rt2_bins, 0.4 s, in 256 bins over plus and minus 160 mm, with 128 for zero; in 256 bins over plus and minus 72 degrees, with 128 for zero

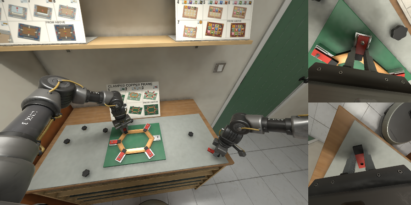R 464 -351 21, -1 0 -100, -86 51 1, 23. L 552 266 47, 0 0 -100, 68 -73 0, 23. Base. Camera 134 8 691, 76 8 -65, 10 -99 0

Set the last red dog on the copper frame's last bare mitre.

0 128 128 128 128 128 128 255 128 128 128 128 128 128 171 128 128 128
